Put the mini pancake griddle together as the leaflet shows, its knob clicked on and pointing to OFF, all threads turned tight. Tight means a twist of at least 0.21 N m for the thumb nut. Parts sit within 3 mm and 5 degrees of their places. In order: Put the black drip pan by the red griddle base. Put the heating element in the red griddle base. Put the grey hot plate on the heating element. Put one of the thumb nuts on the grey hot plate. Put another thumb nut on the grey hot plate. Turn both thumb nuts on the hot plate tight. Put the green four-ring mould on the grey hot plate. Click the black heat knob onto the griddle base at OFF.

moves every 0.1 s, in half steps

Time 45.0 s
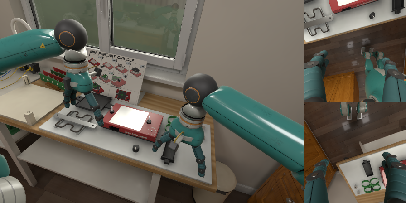C534 R530598326500600500416500554126t500425646i512574647m488574647e581551272 L455584354500600501584500445126t500575645i512426647m488426647e388555341

hold
B501501501
B503505503
B507509506
B511514510
B514519513
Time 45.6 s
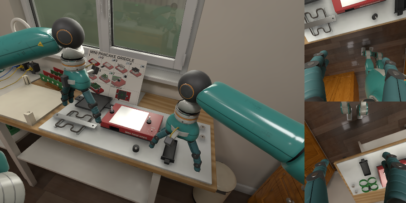C534 R527598331500600500415500552126t500425646i512574647m488574647e579551278 L452584358500600501585500447126t500575645i512426647m488426647e384555343

B516523516
B519526518
B521529521
B523532522
B525535524
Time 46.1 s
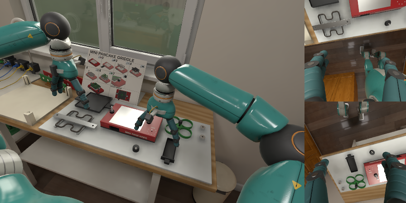C534 R513598352500600500411500546126t500425646i512574647m488574647e568551303 L436584373500600501588500453126t500575645i512426647m488426647e369555354

B526536525
B526537526
B526537526
B526537526
B526536525
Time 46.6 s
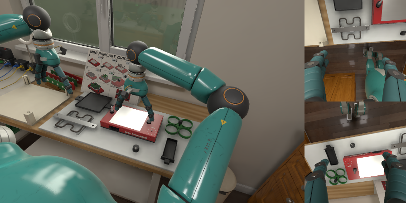C534 R491598379500600500407500537126t500425646i512574647m488574647e551551335 L412584392500600501593500462126t500575645i512426647m488426647e348555366

B525535524
B523533523
B521531521
B519527519
B517523517
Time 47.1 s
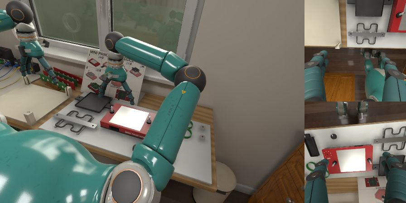C534 R470598400500600500404500529126t500425646i512574647m488574647e534551362 L390584407500600501596500470126t500575645i512426647m488426647e329555375

B515519514
B512516511
B508511508
B504506504
hold
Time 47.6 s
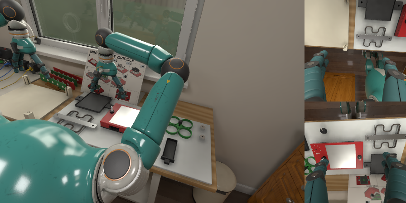C534 R460598409500600500403500525126t500425646i512574647m488574647e526551373 L380584413500600501597500474126t500575645i512426647m488426647e320555378

hold
hold
hold
hold
hold
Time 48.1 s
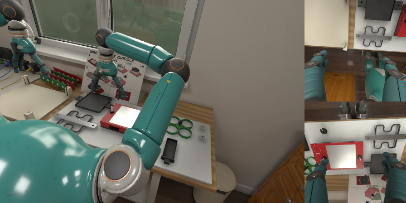C534 R461598409500600500403500525126t500425646i512574647m488574647e526551373 L380584412500600501597500474126t500575645i512426647m488426647e320555378

hold
R511506493t500506500i500494500m500494500 L502510500500492500500t500494500i500506500m500506500
R526516485t500512500i500488500m500488500 L504524503500482500500t500488500i500512500m500512500
R546526476t500511500i500489500m500489500 L507540505500468500500t500489500i500512500m500512500e497518508
R561536466t500509499i500490499m500490499 L511554506500456500500t500490500i500511500m500511500
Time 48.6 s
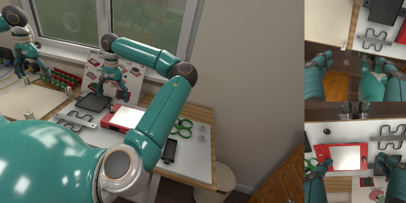C534 R468602405500600500403500525108t500437646i512562647m488562647e532553370 L382591413500600501600500492108t500563646i512438647m488438647e320557379

R578546458t500507500i500489500m500489500 L513570508500446500500t500493500i500511500m500511500
R592552450t500506500i500489500m500489500e589526442 L515580508500438500500t500494500i500511500m500511500
R598556447t500506500i500488500m500488500e591526428 L517588510500432500500t500495500i500511500m500511500
R598556447t500507500i500490500m500490500e584528421 L517588510500430500500t500494500i500511500m500511500
R598558447t500507500i500496500m500496500e576534416 L515588510500430500500t500493500i500511500m500511500
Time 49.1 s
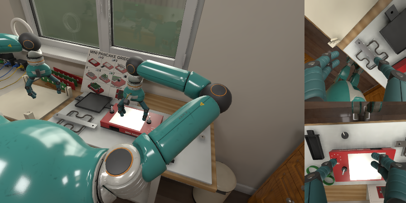C534 R491615393500600500403500525084t500446646i512547647m488547647e555560353 L385611416500600500589500545085t500555646i512453647m488453647e319561381

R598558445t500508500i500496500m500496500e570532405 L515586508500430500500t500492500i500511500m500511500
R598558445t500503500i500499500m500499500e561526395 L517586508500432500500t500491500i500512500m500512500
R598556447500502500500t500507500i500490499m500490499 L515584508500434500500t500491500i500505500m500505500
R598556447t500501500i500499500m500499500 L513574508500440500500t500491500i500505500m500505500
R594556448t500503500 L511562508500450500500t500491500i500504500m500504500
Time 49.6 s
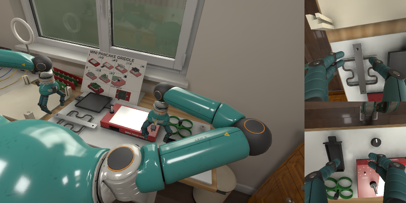C534 R521633377499600500404499526069t500454646i512540647m488540647e571568324 L390636418500600500542501591057t500541646i512466647m488466647e323564387

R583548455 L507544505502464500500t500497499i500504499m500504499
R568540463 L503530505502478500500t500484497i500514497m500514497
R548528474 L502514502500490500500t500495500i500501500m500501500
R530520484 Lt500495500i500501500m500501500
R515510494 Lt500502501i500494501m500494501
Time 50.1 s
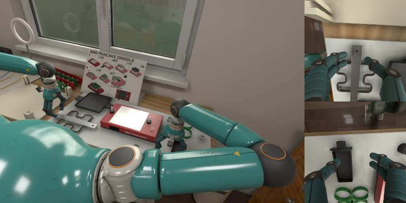C534 R536642369500600500403500526070t500455646i512543647m488543647e573570305 L391641419500600500528500596041t500531645i512473646m488473646e324565390

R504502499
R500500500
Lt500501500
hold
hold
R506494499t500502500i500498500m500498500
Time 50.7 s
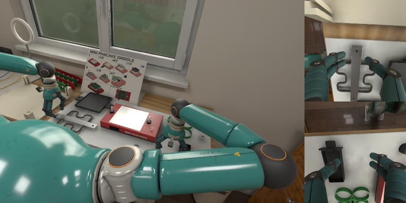C534 R536642369500600500403500526070t500455646i512543647m488543647e573570305 L391641419500600500528500596046t500532646i512469646m488469646e324565390

R515486496t500510499i500492499m500492499
R530488490500502500500t500503500i500497500m500497500
R542494486t500499500i500501500m500501500
R549506484500504500500t500497500
R548518486i500502500m500502500
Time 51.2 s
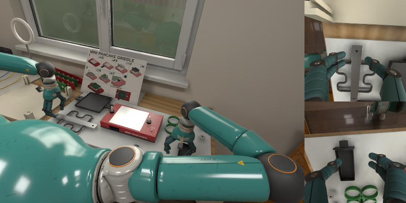C534 R546641366500600500404500529065t500458646i512541647m488541647e572569297 L391641419500600500528500596046t500532646i512469646m488469646e324565390

R538530489
R523538493
R510534497500502498500
R504526499
R500518500500500500500
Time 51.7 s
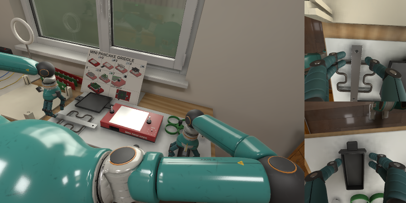C534 R550649365500600500404500529065t500458646i512541647m488541647e572569296 L391641419500600500528500596046t500532646i512469646m488469646e324565390

R500510500
hold
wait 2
Rt500505500i500495500m500495500
hold
Rt500505500i500495500m500495500
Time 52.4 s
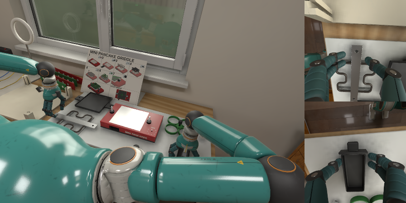C534 R550650365500600500404500529059t500461646i512538647m488538647e572569296 L391641419500600500528500596046t500532646i512469646m488469646e324565390

Rt500505500i500495500m500495500
Rt500505500i500495500m500495500
Rt500505500i500495500m500495500
Rt500501500i500499500m500499500
Rt500509498i500494499m500494499
Rt500517495i500487497m500488497
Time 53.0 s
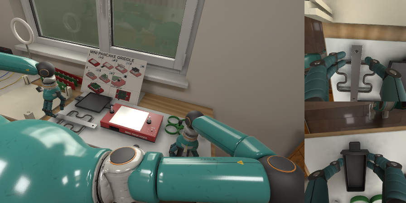C534 R550650365500600500404500529051t500465646i512534647m488533647e572569296 L391641419500600500528500596046t500532646i512469646m488469646e324565390

Rt500524493i500482496m500483496
R498496502t500522494
R494490501t500522494i500482496m500482496
R482482502
R465472503
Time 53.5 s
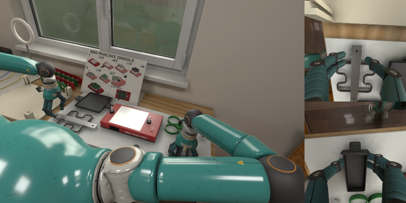C534 R549648365500600500404500529049t500467645i512533646m488533646e572569296 L391641419500600500528500596046t500532646i512469646m488469646e324565390

R443462506
R422454509500498500500
R406452511
R397456512
R395464512e496490590
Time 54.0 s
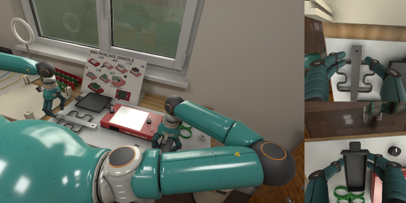C534 R527636367501600501404500528049t500467645i512533646m488533646e573569309 L391641419500600500528500596046t500532646i512469646m488469646e324565390

R393472512500498502500
R389482513
R387494513
R385500512
R385502512500498502500e432486628
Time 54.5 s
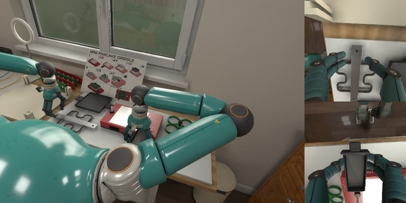C534 R499632370501600500404500527049t500467645i512533646m488533646e565566341 L391641419500600500528500596046t500532646i512469646m488469646e324565390

R385504512
R387506513
R395514512
R410528510500498500500e414504579
R428540506
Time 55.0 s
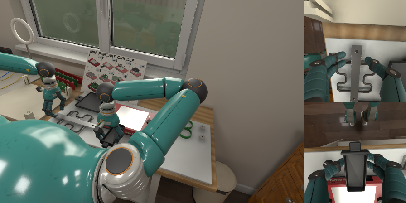C534 R467636373501600500403501526049t500467645i512533646m488533646e540565371 L391641419500600500528500596046t500532646i512469646m488469646e324565390

R451546503
R473546502
R492538501
R500524500
R502510498
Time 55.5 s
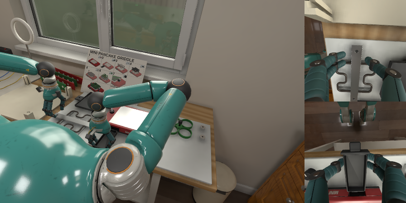C534 R460646373500600500403500526049t500467645i512533646m488533646e533571378 L391641419500600500528500596046t500532646i512469646m488469646e324565390

R500502500
hold
R500500500
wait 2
R502500502
R501500506502498500500
R503500510
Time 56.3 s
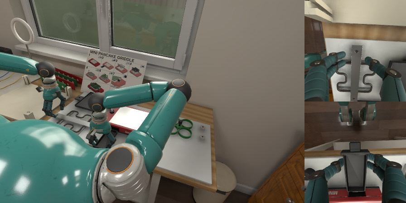C534 R460647374500600501403500525049t500467645i512533646m488533646e533572378 L391641419500600500528500596046t500532646i512469646m488469646e324565390

R502498512502498500500
R504498515502498500500
R504500515
R504500515
R504500513
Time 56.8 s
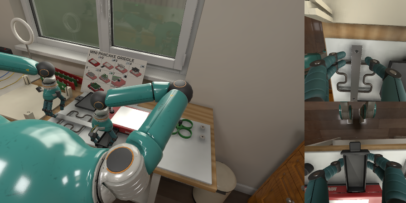C534 R461647378500600502403499524049t500467645i512533646m488533646e534572377 L391641419500600500528500596046t500532646i512469646m488469646e324565390

R503500510
R501500506
hold
hold
R503498506
R504498515
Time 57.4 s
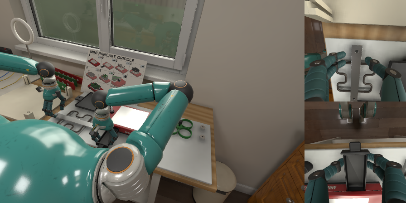C534 R461647380500600502403499524049t500467645i512533646m488533646e535572377 L391641419500600500528500596046t500532646i512469646m488469646e324565390

R507500523
R508500531
R511500538
R511500540e506500497
R511500538e505496497
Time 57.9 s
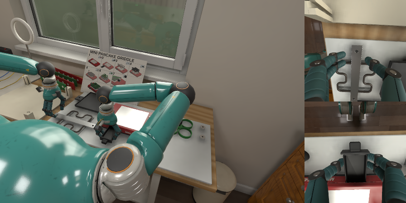C534 R464647389500600502403499524049t500467645i512533646m488533646e537573376 L391641419500600500528500596046t500532646i512469646m488469646e324565390

R509500534502500500500
R506500527
R504502517
R503498508
hold
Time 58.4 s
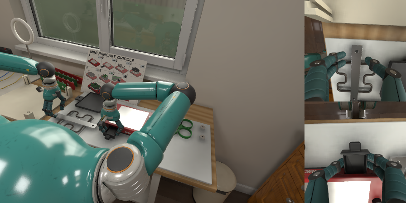C534 R465646395500600502403499524049t500467645i512533646m488532646e537573376 L391641419500600500528500596046t500532646i512469646m488469646e324565390

R500500500
hold
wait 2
Rt500511498i500491499m500491499
Rt500501500i500499500m500499500
Rt500499500i500501500m500501500
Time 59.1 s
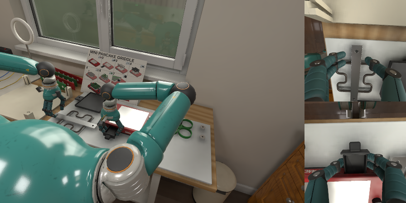C534 R465647395500600502403499524051t500466645i512534647m488533647e537573376 L391641419500600500528500596046t500532646i512469646m488469646e324565390

Rt500498500i500503500m500503500
Rt500497500i500504500m500504500
Rt500492500i500508500m500508500
Rt500492500
hold
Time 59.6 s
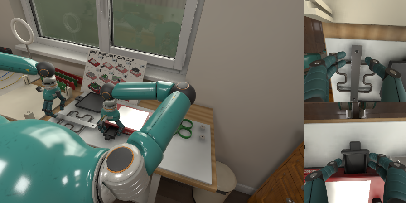C534 R465646395500600502403499524067t500458645i512542647m488541647e537573376 L391641419500600500528500596046t500532646i512469646m488469646e324565390

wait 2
Rm500501500
hold
R499500494
R494500483
R491502466
R489502446
